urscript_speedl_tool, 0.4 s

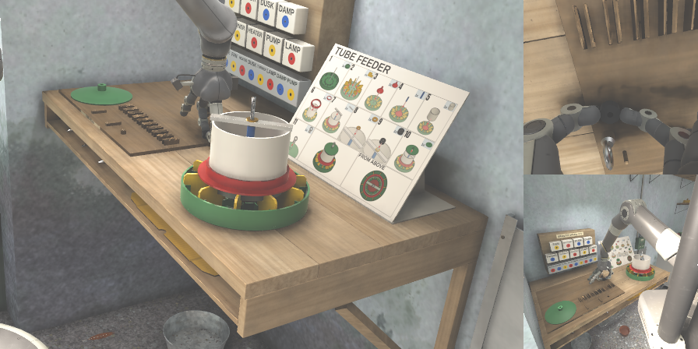R -80 577 1561, -2 100 5, -36 -5 93, 25, tips 0 -26 158, 30 125 157, 0 22 161, -30 121 160. Camera 1433, 4 40 92, 100 -10 0

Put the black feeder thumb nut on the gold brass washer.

speedl(in_tool([-0.001, 0.001, -0.010, 0.00, 0.00, 0.00]), a=5)
rq_move(241)
set_thumb([0.000, 0.009, -0.007])
set_index([0.000, -0.017, 0.014])
set_middle([0.000, -0.019, -0.013])
set_ring([0.000, -0.020, 0.017])
